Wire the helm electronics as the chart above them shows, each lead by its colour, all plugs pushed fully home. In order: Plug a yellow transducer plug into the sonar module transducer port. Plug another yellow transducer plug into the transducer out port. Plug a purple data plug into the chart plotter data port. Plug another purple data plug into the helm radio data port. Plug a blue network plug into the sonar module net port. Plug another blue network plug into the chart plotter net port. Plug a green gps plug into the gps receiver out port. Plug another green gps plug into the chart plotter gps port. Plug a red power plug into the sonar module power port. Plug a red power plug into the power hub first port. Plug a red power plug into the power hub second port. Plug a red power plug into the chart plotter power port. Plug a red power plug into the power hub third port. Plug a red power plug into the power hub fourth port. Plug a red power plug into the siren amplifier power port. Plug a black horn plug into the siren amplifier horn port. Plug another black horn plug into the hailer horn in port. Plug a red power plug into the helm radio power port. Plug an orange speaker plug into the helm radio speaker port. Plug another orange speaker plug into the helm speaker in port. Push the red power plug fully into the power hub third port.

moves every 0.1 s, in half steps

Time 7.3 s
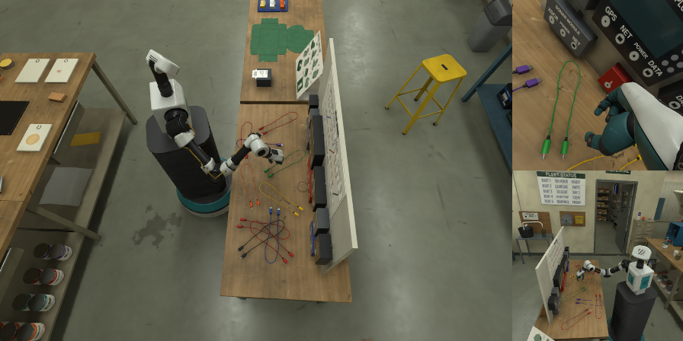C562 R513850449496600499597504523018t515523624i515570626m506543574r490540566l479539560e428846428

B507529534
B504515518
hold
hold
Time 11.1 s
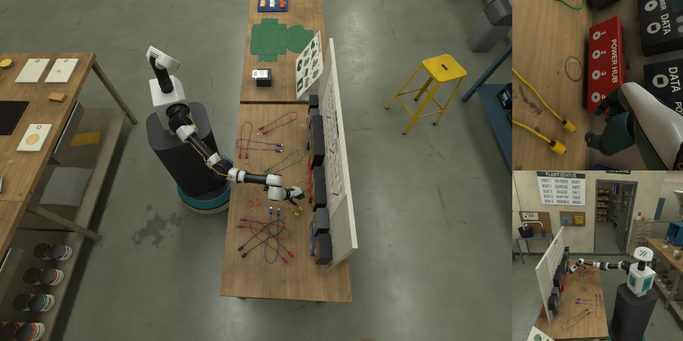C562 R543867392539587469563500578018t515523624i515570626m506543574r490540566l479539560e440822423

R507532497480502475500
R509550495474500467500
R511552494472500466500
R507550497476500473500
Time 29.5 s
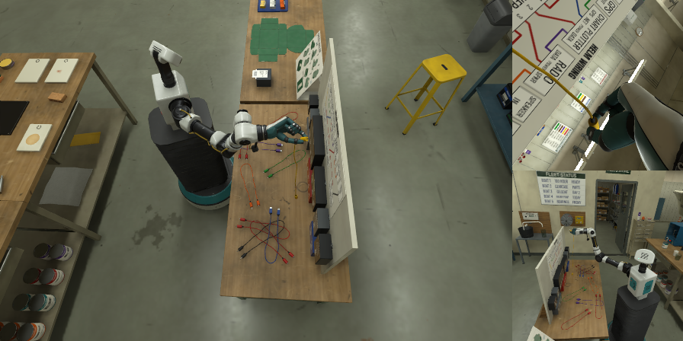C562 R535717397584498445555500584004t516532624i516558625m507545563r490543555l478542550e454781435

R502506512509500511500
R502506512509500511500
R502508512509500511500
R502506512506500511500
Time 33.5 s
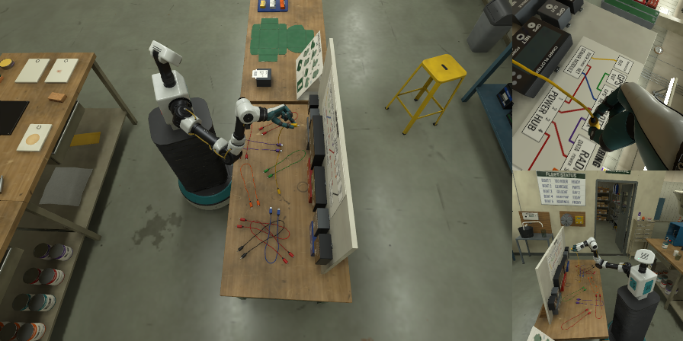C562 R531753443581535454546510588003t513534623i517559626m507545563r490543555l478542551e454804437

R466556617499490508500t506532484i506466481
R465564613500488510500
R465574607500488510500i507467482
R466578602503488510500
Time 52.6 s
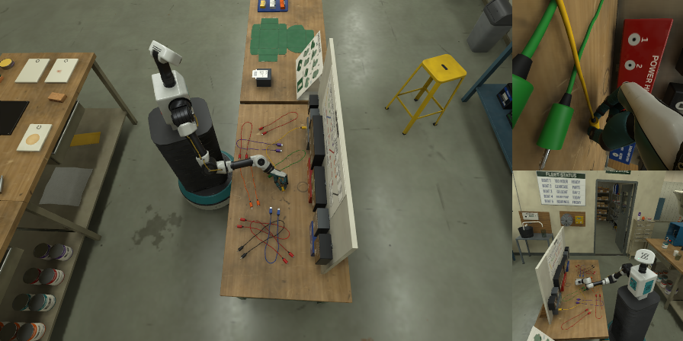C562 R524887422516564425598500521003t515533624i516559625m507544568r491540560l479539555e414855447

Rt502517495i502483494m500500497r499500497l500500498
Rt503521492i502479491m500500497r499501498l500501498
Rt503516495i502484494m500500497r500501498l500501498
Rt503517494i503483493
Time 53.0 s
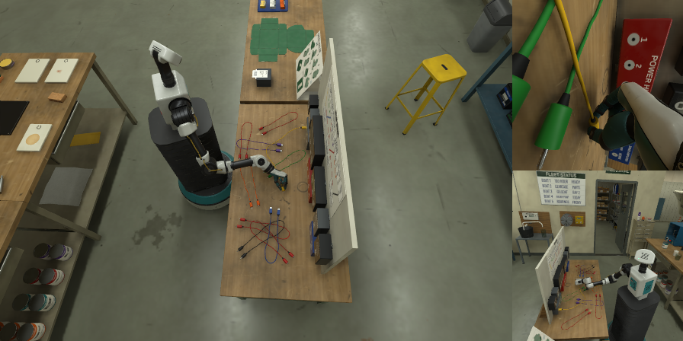C562 R524887422516564425598500521003t515533624i518559625m507544565r490540558l479540552e414855447

Rt503521492i501479491m500501498r500501499l500501499
Rt503516495i502484494
Rt502516495r499501499l500501499
Rr499501499
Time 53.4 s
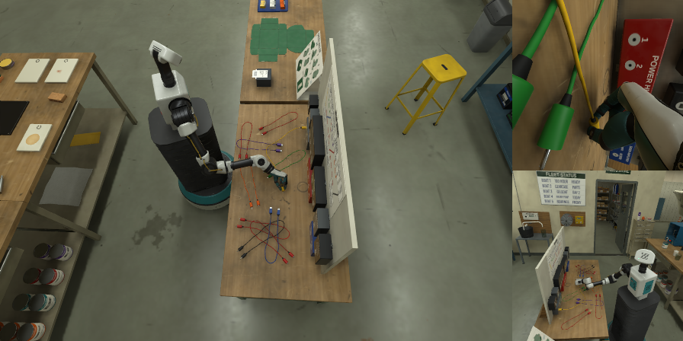C562 R524887422516564425598500521004t515533624i516559625m507545563r490542556l478541551e414856447

Rr500502499
hold
R498484501
R498468504
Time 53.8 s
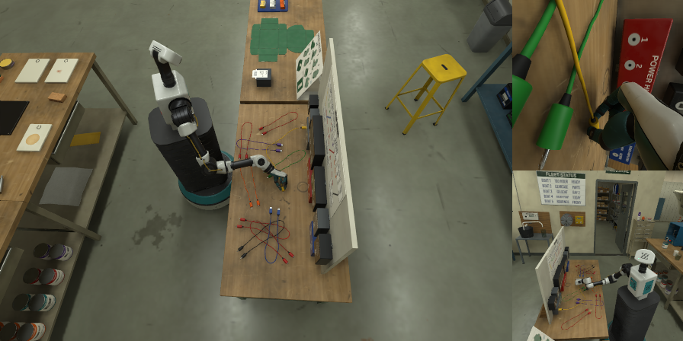C562 R524887422516565425598500521004t515533624i516559625m507545563r490543556l478542551e414855447

R501450517500496500500
R503442536498490501500
R508436568498482501500
R512436595500474503500
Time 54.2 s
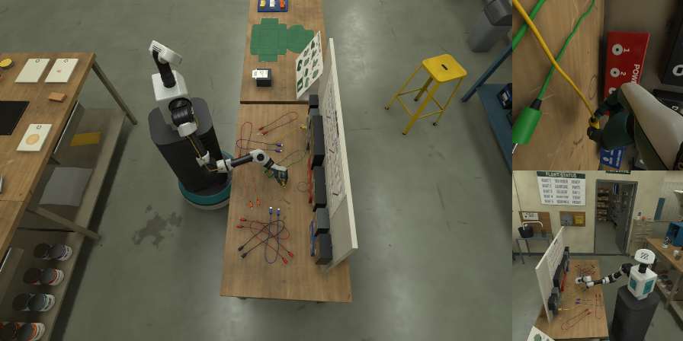C562 R525876429521564426596500527004t515533624i516559625m507545563r490543556l478542551e415855447

R513434612500468503500
R514432617500464503500
R514434617501464502500t503519493i503482493
R514434617503464500500t504523491i504478491
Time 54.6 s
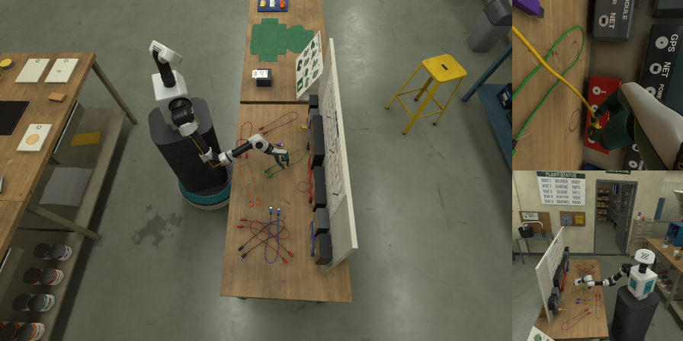C562 R528865449534564432589502546004t515533624i516559625m507545563r490543556l478542551e419859458

R513436618503462500500
R513438618503462500500
R515442618502462499500t503526489i505474488
R517444620502460499500t503529487i506471486
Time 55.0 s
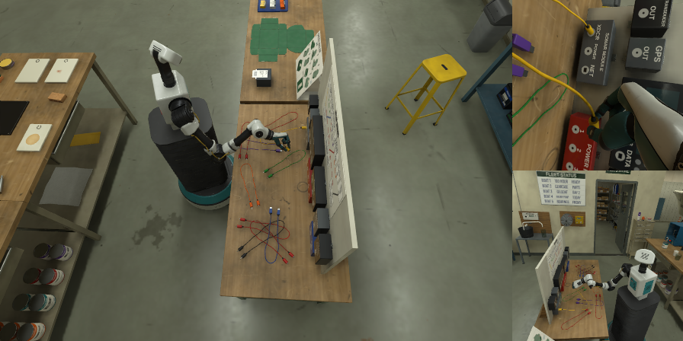C562 R533852476552565445572501570003t516534624i516559625m507545562r490543556l478542551e426860474

R515446621503460500500t504532485i507468483
R516448623503460500500t504533484i507467482
R516454623500460500500
R516456623500458500500
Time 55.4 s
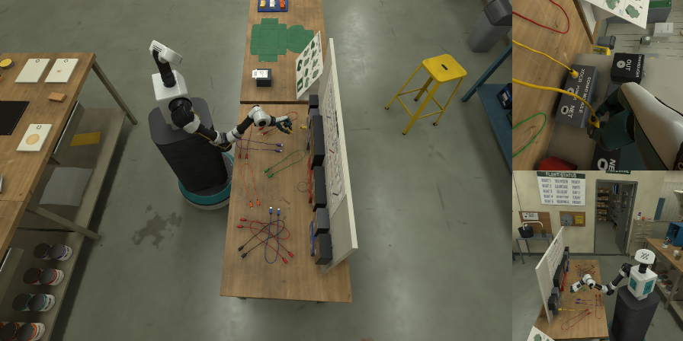C562 R537842501565566462550501587002t516534624i516559625m507545562r490543556l478542551e434856492

R516458623502458499500
R518460624502458499500
R519460623502460499500
R523462618500464497500
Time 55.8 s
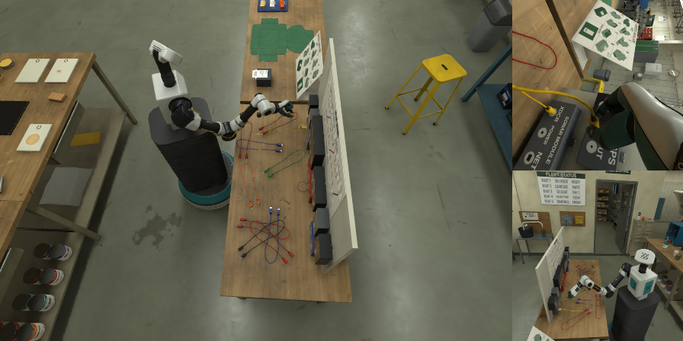C562 R542835526574565482524500597002t516534624i516559625m507545562r490543556l478542551e441848507

R522468598500470497500
R518476570499478498500
R509484537500488500500
R501492514t503531485i507468483
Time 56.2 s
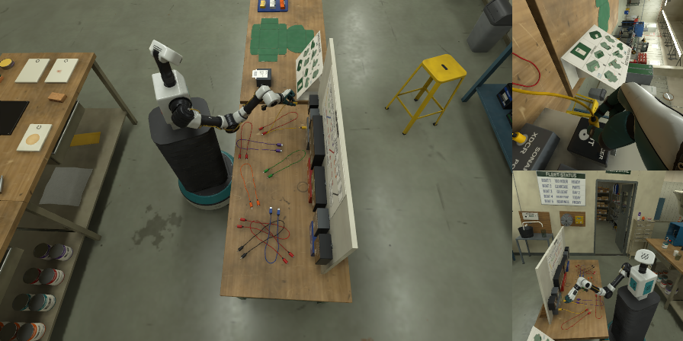C562 R546830542576564493508501600002t516534624i516559625m507545562r490543556l478542551e446841514

R497496503502498499500t502524490i505475488
Rt501515495i503482493m500501499r499501499l500501499
Rt501514495i503484494r499500499l500501500
hold
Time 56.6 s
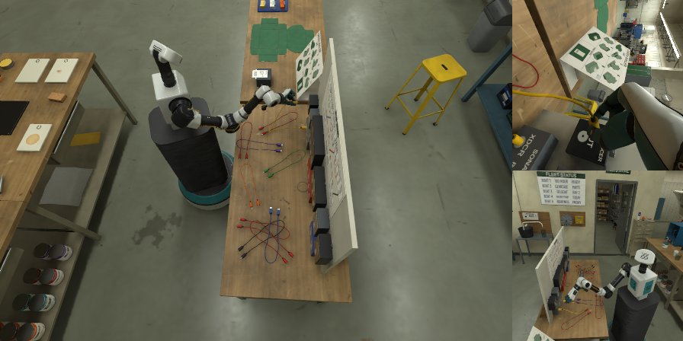C562 R546830542576564495507500600004t516533624i516559625m507545562r490544555l478542550e446841514

R498498501m500500501
R510508500
R527524499
R542536497
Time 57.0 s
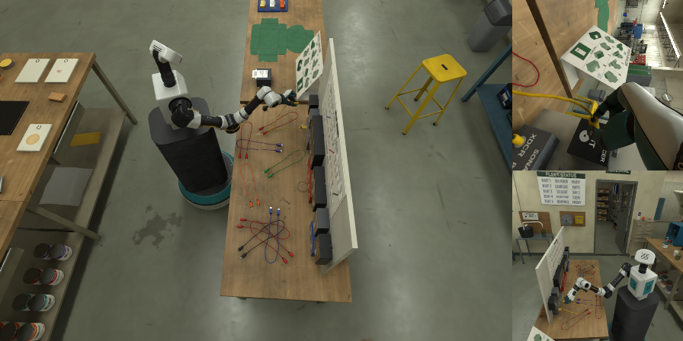C562 R549833542576564494507500600004t515533624i516559625m507546563r489543555l478543550e446841513

R546540497t501516495i502483494r500500501l501499500
R539530497t502520493i503480492
R526514500t502524491i504476490
R511502501t503525490i505475489
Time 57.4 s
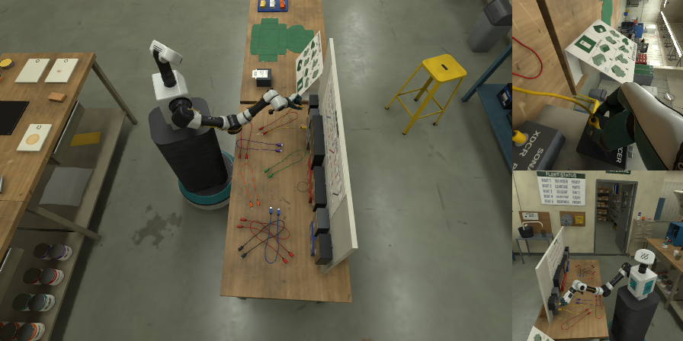C562 R556839541576564494507500600004t515533624i516559625m507546563r490543556l478542550e450838510

Rt502517494i503483493m500500499r500500499
Rt501515495i502484494
hold
Rm500500501
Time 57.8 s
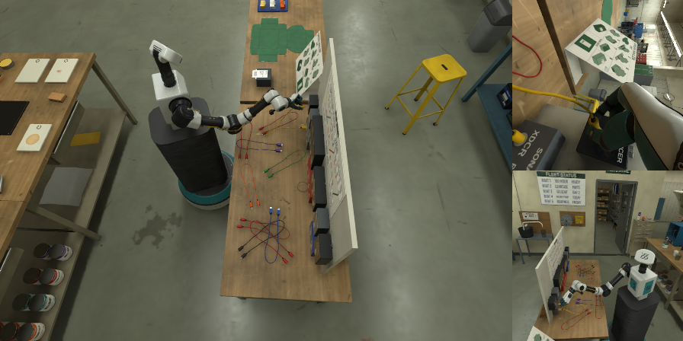C562 R557840541576564495507500600004t515533624i516559625m507546562r490543555l478542550e450838510

hold
R500498503
R504498502500502500500
R508496504501502502500
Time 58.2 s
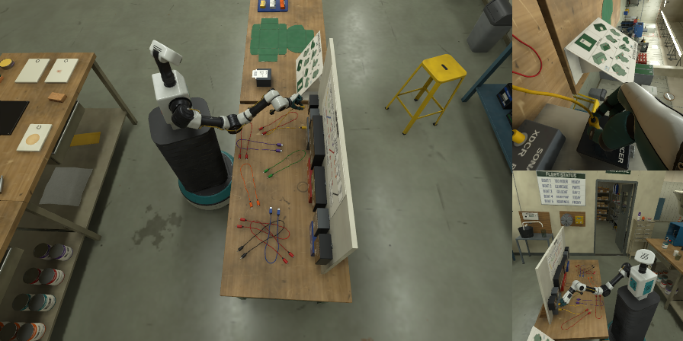C562 R558840541576564494508500600004t515533624i516559625m507545563r490543555l478542550e450838510

R508496504
R507496502
R506498501
R504496499
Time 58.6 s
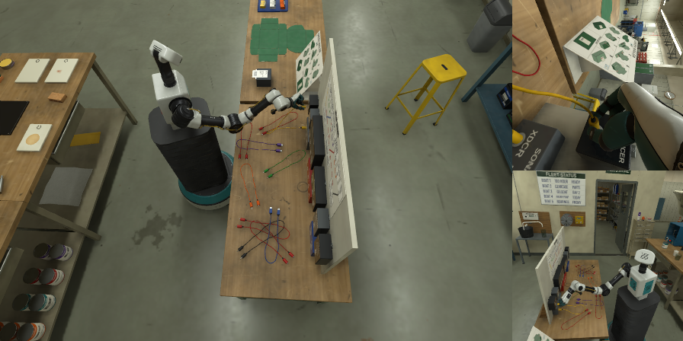C562 R560840541576565494508500600004t515533624i516559625m507545563r490543555l478542550e452836510

R504496499
R506496501
R506496501
R506494501
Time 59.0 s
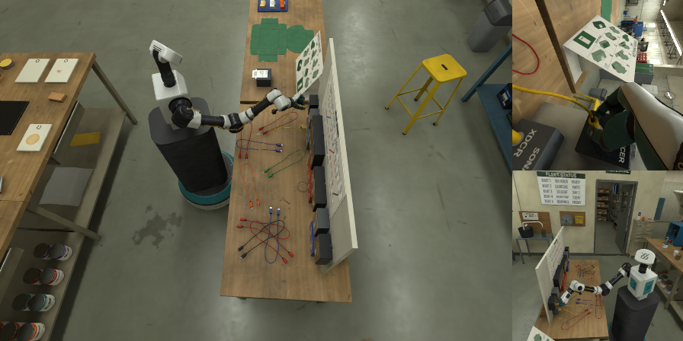C562 R561840541576565494508500600004t515533624i516559625m507545563r490543555l478542550e453835510

R507496499t502519493i504481492
R510496500t502523491i504477490
R510498500t502526489i505474488
R496498501t502531486i503470484
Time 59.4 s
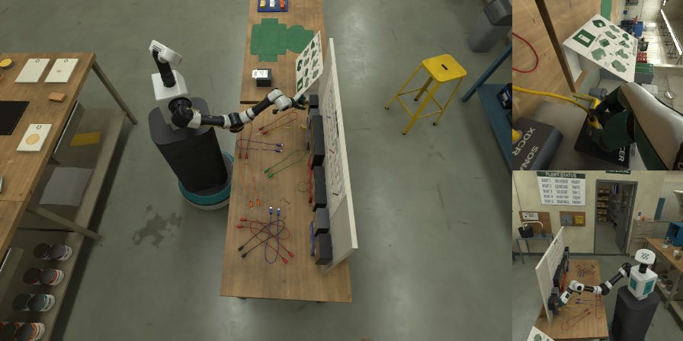C562 R562840541576565494508500600003t516534624i517559625m507546563r490543555l478542550e453834510

R491498502
hold
Rt505531486
hold
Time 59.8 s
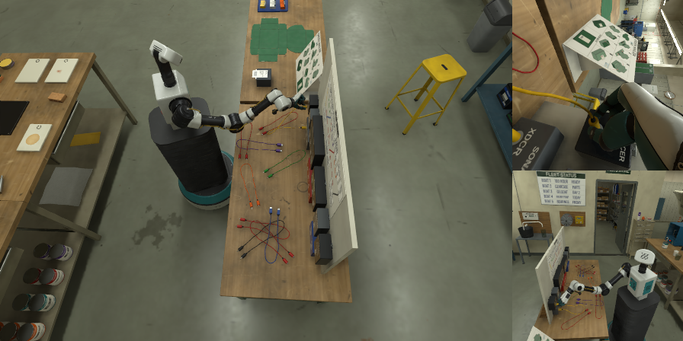C562 R562840541576565494508500600003t514534624i516559625m507546563r490543555l478542550e453835510

hold
R498494501500500503500t504523491i504477490m500500498r500501499l500501500
R503492500501500507500t503515495i502485494
R504492499499500508500m500500499
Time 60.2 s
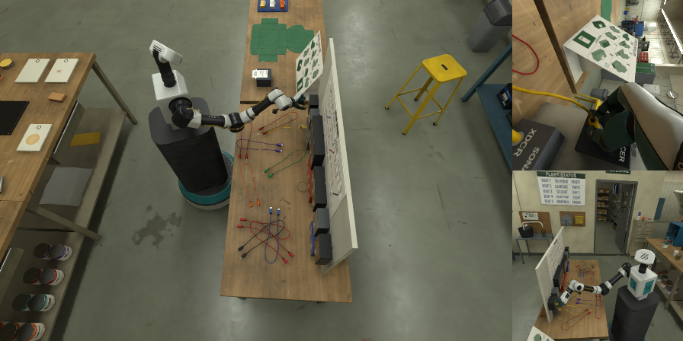C562 R562840541574567494508500600004t516533624i516559625m507546561r490544555l478542550e454834510

R507494497t502518494i503483493m500500501r500500501
R507496497t502521492i504479491
R510494497t502524490i504476489
R512494496t503528488i505473487
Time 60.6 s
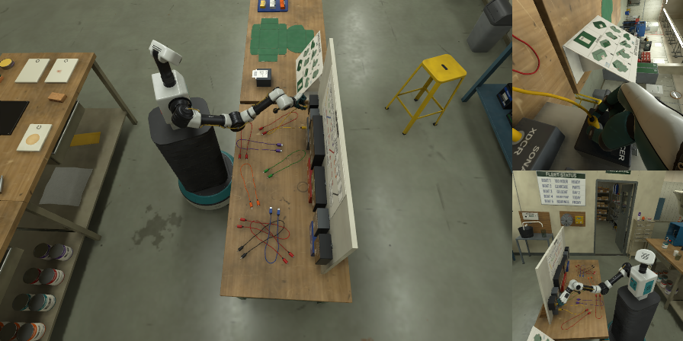C562 R563840541573569494508500600003t517534624i519559625m507546562r490544556l478543550e455831510

R513496497t503531486i504470484
R513496497t503533485i504467482
R516494495t503533484
R518496493
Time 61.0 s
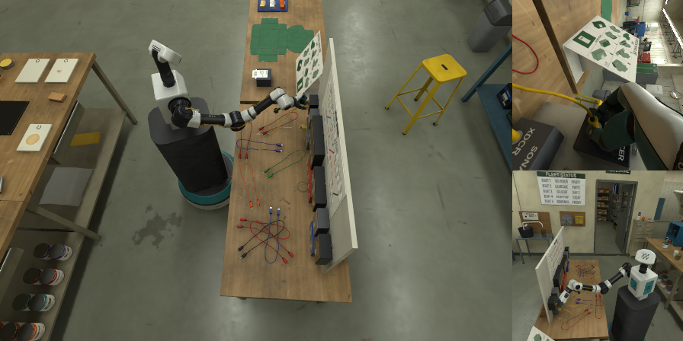C562 R564839541573569495507500600003t517534624i516558625m507546562r490544556l478543550e456830509

R519496492
R517494492
R519496492
R522496490
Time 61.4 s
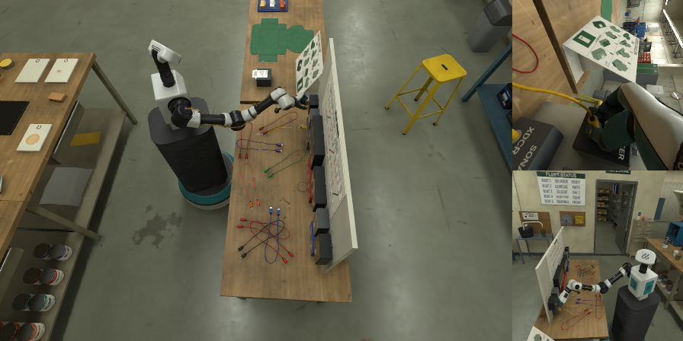C562 R565839541572569495507500600003t518534624i516559625m507546562r490544556l478543550e457829509

R525496490
R527496489
R527496489
R503502500500500500500
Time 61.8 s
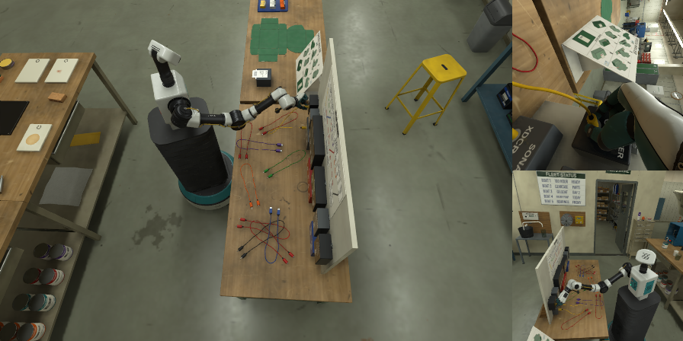C562 R565839541572569495507500600003t521534623i516559625m507546562r490544556l478543550e458827509

hold
hold
hold
hold
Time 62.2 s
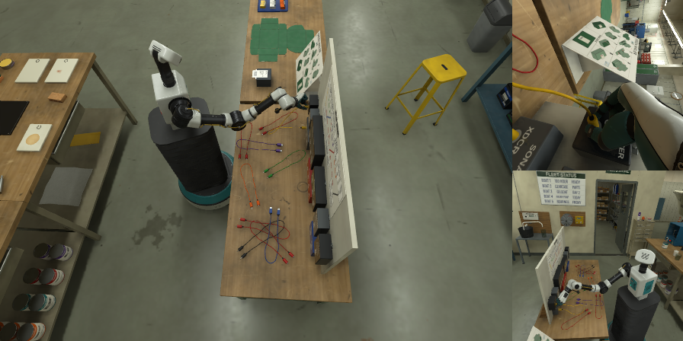C562 R565839541572569495506500600003t520534624i516559625m507546562r490544556l478543550e458828509

hold
R500498503500500500500
hold
R500498503
hold
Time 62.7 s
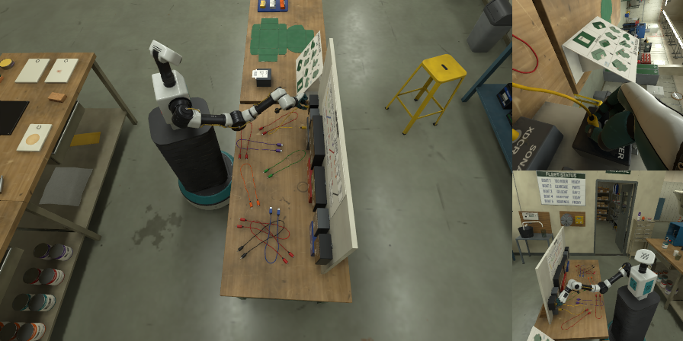C562 R565839541572570495506500600003t520534624i516559625m507546562r490544556l478543550e457829509

R497496503
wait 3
R497496503
hold
Rt502533484
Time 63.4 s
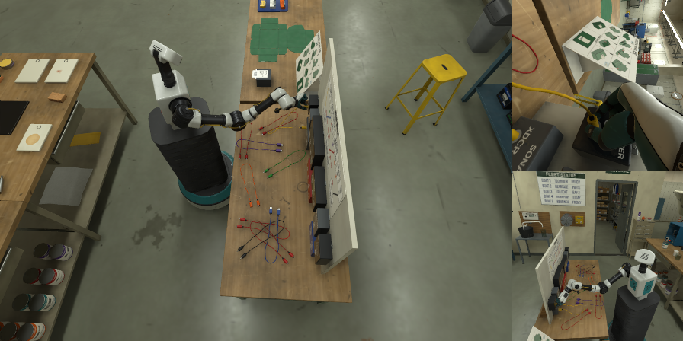C562 R565839541572569495506500600003t520534624i516559625m507546562r490544556l478543550e457829509

hold
Rt501529487i506471486
R501498502t500513496i502487496
R506500501t500499500i500501500
R506502501t500497500i500503500
Rt500496500i500505500
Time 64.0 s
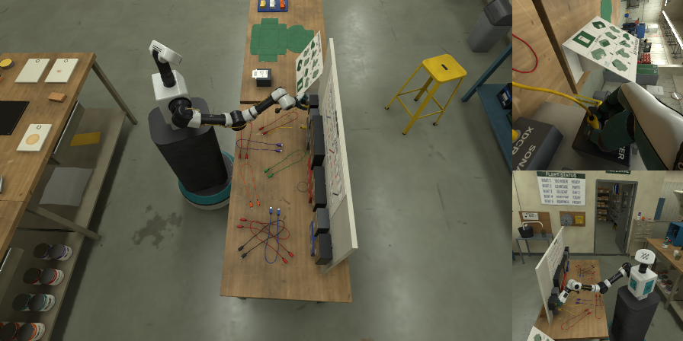C562 R565839541572569496506500600006t520531624i516561625m507546562r490544556l478543550e458828509

Rt497491500i499510500m500499504r500498503l500500502
Rt496491500i499510500m500500505r500499503l500499504
Rt496494500i499511500m500499505r500498506l501498504
Rt498499500i499508500m499499508r500499503l501497506
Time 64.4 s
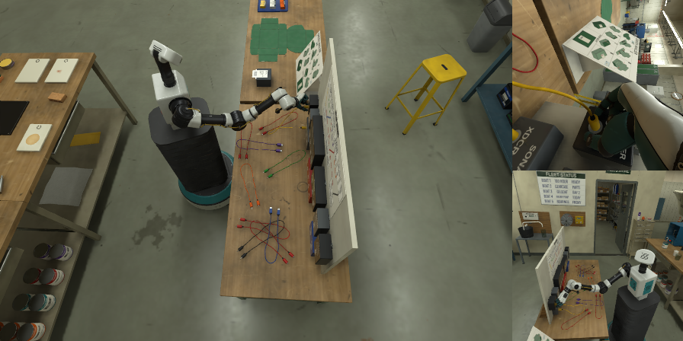C562 R566840541572570496506500600019t516523624i515569625m507545567r490542559l478541554e458828509

Ri499506500r500497504
Rt499501500i500505500m500499505r500499505l501499504
Rt500509499i501494500m500500501r500500503
Rt500519495i502482496m500500497r500501499l500501499
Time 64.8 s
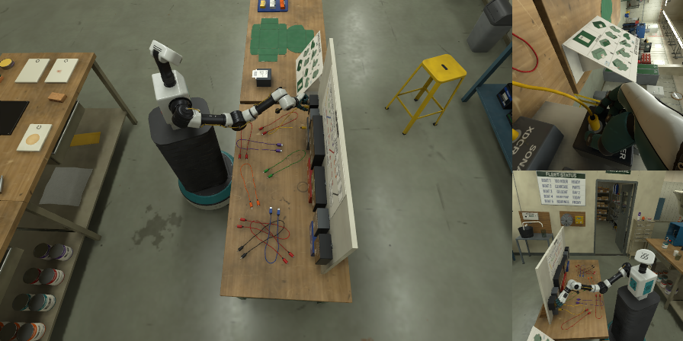C562 R566840541572570496506500600015t516527624i516571625m506543573r490540565l479539559e458828509

Rt502530490i504470491r500500497l500500497
Rt499492501i499503501m500500502r500500502l500500501
R495494504t499487503i498511503m500500502r500500502l500500502
Rt498485503i497512503m500500502r500500502l500500502
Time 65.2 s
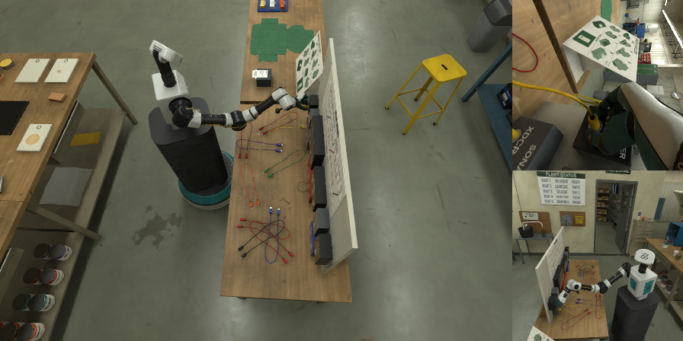C562 R566840541572570496506500600015t516526624i516568625m506543573r490540565l478539559e458828509

R488484502t498489502i498506501m500500501r500500501
R480470501t498493501
R464462493t499500500i500499500
R446464484501498502500t500504499
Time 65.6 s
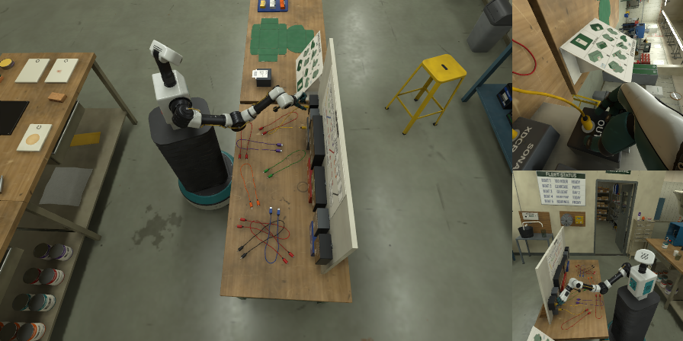C562 R562836541572569496506500600025t514518625i514572626m506543574r490540566l478539559e456830509

R424482463505496506500t501505499
R408504443506494511500i500499500
R402530425506494513500
R404544415504494515500t500501500
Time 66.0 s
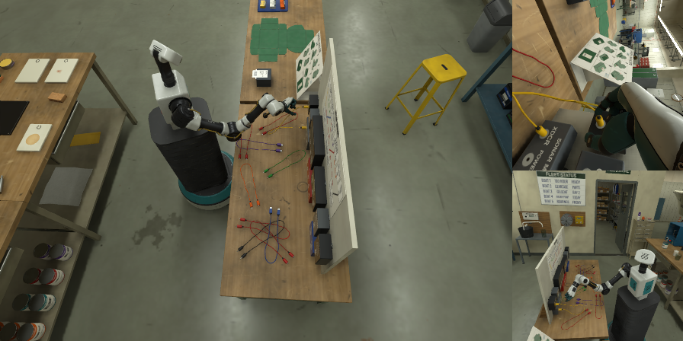C562 R543837528567574501503496600019t515523624i515571626m506543574r490540566l478539559e449843500

R413558411501496514500
R422566409500498516500
R427572409500500516500
R431574407497502515500
